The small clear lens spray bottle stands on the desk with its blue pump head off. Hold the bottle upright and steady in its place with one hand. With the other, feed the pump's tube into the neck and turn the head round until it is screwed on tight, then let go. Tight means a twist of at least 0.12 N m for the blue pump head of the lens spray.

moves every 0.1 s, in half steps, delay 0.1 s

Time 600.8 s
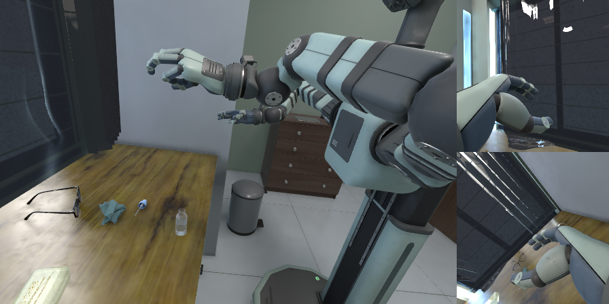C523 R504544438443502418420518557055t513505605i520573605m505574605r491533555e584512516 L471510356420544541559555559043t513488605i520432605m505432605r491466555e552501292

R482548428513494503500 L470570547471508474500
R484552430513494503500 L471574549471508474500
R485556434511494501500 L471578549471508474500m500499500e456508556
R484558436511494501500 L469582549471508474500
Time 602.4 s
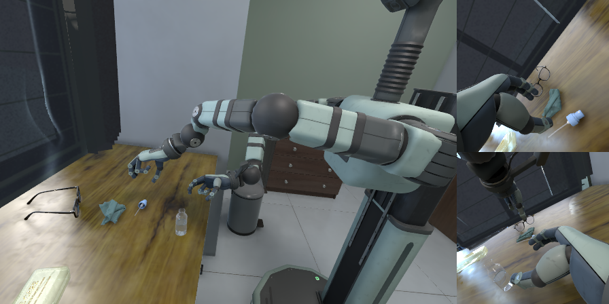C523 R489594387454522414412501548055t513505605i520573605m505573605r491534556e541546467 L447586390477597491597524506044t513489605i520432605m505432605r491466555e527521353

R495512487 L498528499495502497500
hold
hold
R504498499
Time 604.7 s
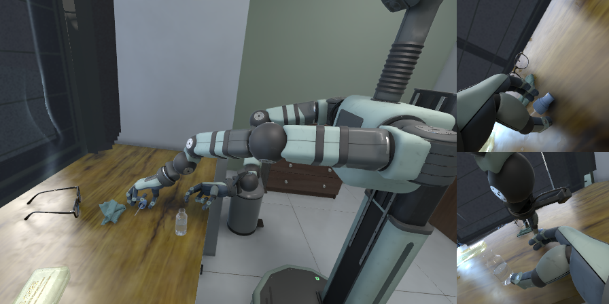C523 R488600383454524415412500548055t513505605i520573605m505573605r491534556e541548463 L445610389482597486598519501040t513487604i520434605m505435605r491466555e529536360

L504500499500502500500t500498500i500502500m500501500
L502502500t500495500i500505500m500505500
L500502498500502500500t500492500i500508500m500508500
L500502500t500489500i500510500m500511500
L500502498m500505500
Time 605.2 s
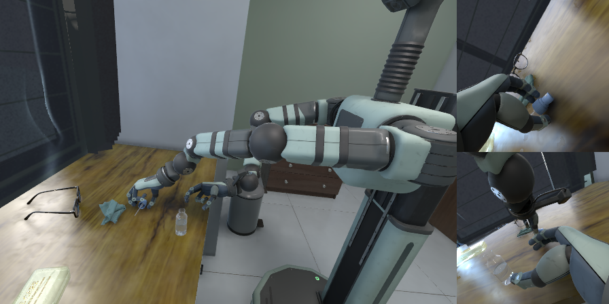C523 R488600383454524415412500547055t513505605i520573605m505573605r491534556e541548463 L445611389482597486598518500029t512482604i520440605m505441605r491466555e529536360

Lt501496499i500502499m500502499
Lt501492498i500504499m500504499r500500498
Lt502488497i499506498m500506498
Lt501490497r500500497
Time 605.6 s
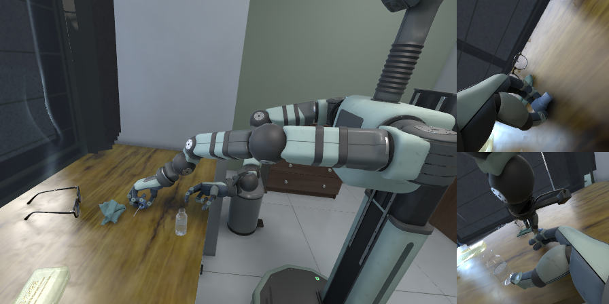C523 R488600383454524415412500548055t513505605i520573605m505573605r491534556e541548463 L444611389482597486598518500018t512476604i520445605m505445605r491466554e529537360

Lt501490497i499506499m500506498
L504496499t501490497r500500498
L506480499502500501500t501494499i500504499m500504499r500500498
R502498500 L507460496508500500500r500500498
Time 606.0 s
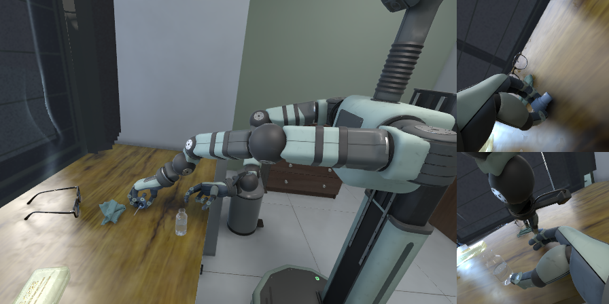C523 R488600383454524415412500548055t513505605i520573605m505573605r491534556e541548463 L445611389482597486598518500017t512476604i519446605m505446605r491466552e529537360

L514438488518500498500r500500498e483452432
L524424480528500497500t501492498r500499498e485442401
L531420474534500498500e493446388
L536426472538500497500t501490497r500499498
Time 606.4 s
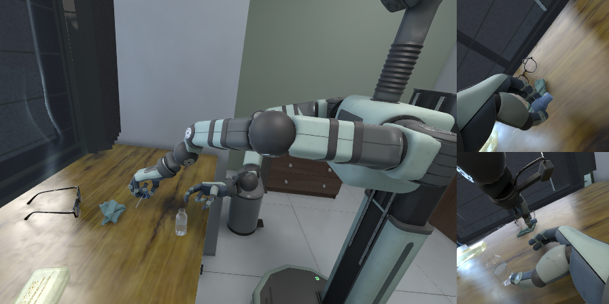C523 R488599383454524415412500548055t513505605i520573605m505573605r491534556e541548463 L448598387483599501598517503018t512477604i520446605m505446605r491465549e526526346

L539440474540500496500t501489497i499505499m500505498
L539448474540500496500r500499498
L541456473540502496500t501489497i499506499m499506498
L541458473540502496500
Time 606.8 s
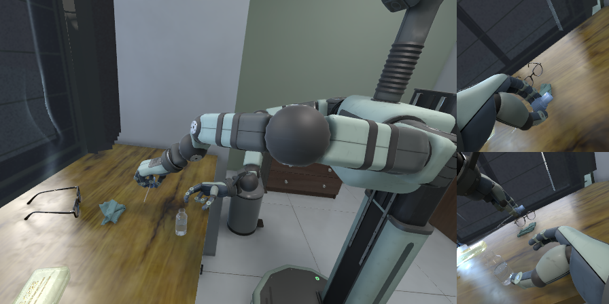C523 R488600383454524415412500547055t513505605i520573605m505573605r491534556e541548463 L455585382485595529599513508017t513476604i520446605m506446605r491464547e529519322

L539462474540502496500t500491498i500505499m500505499
L539466474540502496500t500492499i500504499m500504499
L539472474541502498500
L537476474541502498500
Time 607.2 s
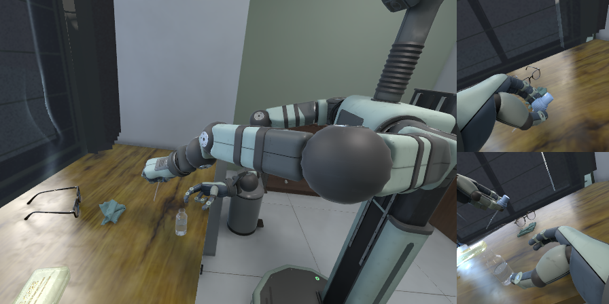C523 R488600382454525415412500547055t513505605i520573605m505573605r491534556e541548463 L463577377487582555599508510017t512476604i520446605m505446605r491464547e537520304

L535478475539502499500t501491498m500504498
L535480477539502499500
L534482479539502499500e546534451
R502498500 L534486479541502500500t501491497
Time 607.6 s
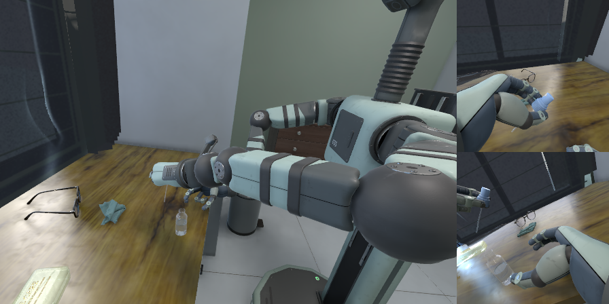C523 R488600382454525415412500547055t513505605i520573605m505573605r491534556e541548463 L470572372489563577599504511017t512476605i520446605m505446605r491464547e547525290

R500498492 L532490480541504500500
R497498480 L530492480539504500500t501490497i499505498m500505498
R492500467 L529496483539504500500
R487500456 L527500485540502502500
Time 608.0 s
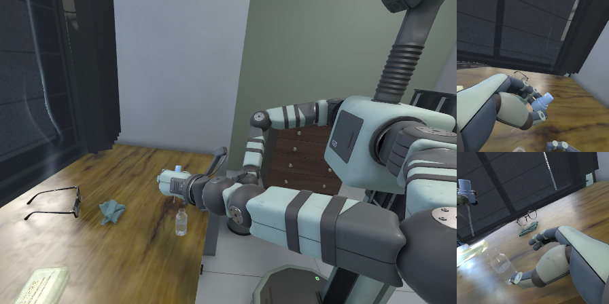C523 R487600379454525415412500547055t513505605i520573605m505573605r491534556e540549462 L477570368491539592600501510017t512476604i520446605m505446605r491464547e557532282

R484502454 L524502488540502502500t501489497
R486504462 L520506489540504502500
R488504470 L515508494538504503500
R492502477 L512510497533502502500
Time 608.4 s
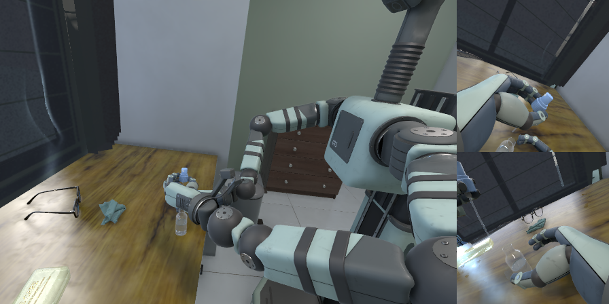C523 R484600370454525415412500548055t513505605i520573605m505573605r491534556e540552455 L481570366492510599600500508017t512476604i520446605m505446605r491464547e561538281

R493502481 L508510498525502502500
R494502483 L506508500519502501500
R496502491
L502500501
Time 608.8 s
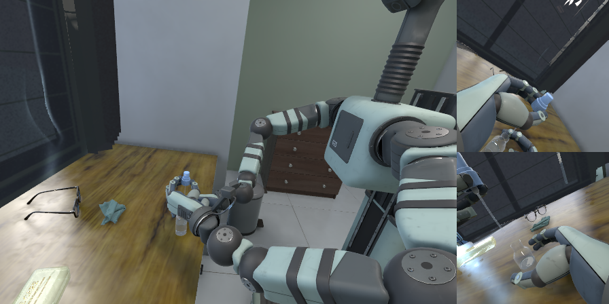C523 R482601366454525415412500548055t513505605i520573605m505573605r491534556e541553451 L482571365493493600600500507017t512476604i520446605m505446605r491464547e559544283

hold
hold
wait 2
R501496504500498502500 L501498506
hold
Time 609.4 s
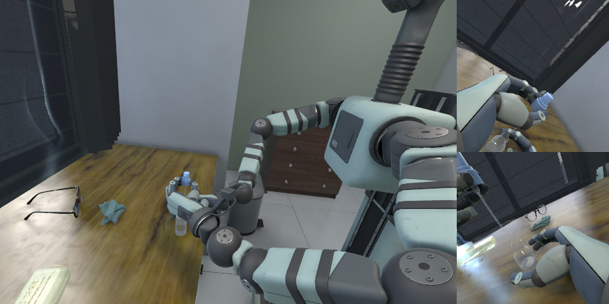C523 R482601366454525415412500547055t513505605i520573605m505573605r491534556e541554451 L482571365493493600600500507017t512476604i520446605m505446605r491464547e559545283

hold
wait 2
R504498501t500503500i500497500m500497500 L500500502t502488497i499505499m500506498
R507498502t500506500i500493500m500493500 L500502502
Rt500509500i500490500m500490500 L500502502
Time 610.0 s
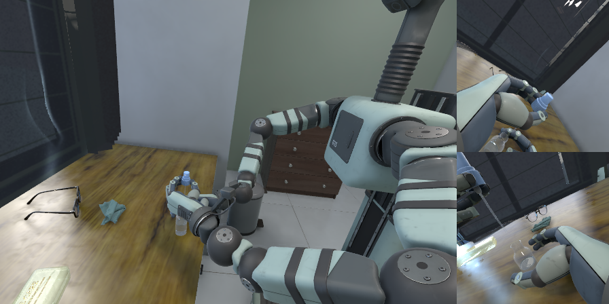C523 R482601366455525414412500547054t513506605i520573605m505573605r491534556e541553451 L482571366493493600600500507017t512476604i520446605m505446605r491464547e559545283

Rt500511500i500489500m500489500 L500504502502500500500
Rt500511500i500489500m500489500 L500504502501500498500
Rt500510500i500489500m500489500 L500504502
Rt500506500i500495500m500495500 L500504502
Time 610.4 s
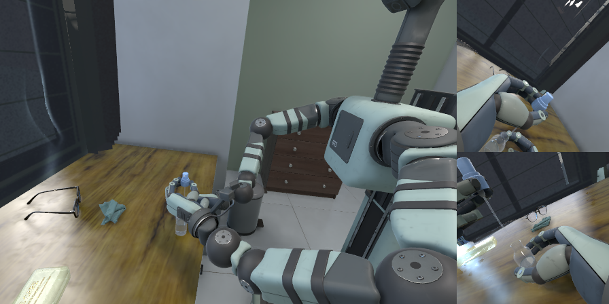C523 R482601366455524414412500547034t513515605i520562605m505562605r491534556e541553451 L482572366493492599600499506017t513476604i520446605m506446605r491464547e558546284

Rt500502499i500498499m500499499 L500506502500500498500
Rt500508498i500497499m500498499r500500499 L500506502
Rt501514496i499494498m500495498r500500497 L500504502
Rt501515496i499493498m500494498 L500502502
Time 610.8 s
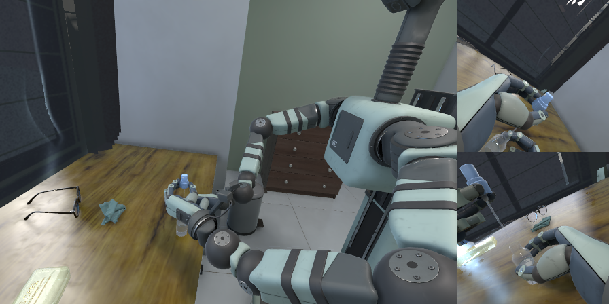C523 R482601366455525414412500547026t513519605i520557605m505557605r491534556e541553451 L481574366493493599600498507017t513476604i520446605m506446605r491464547e558546284

Rt501515497i499491498m500493498 L500502502
R502500501t501514497r500500498 L502508501
R502502501r500500498 L502514501
Rr500500498 L502524501
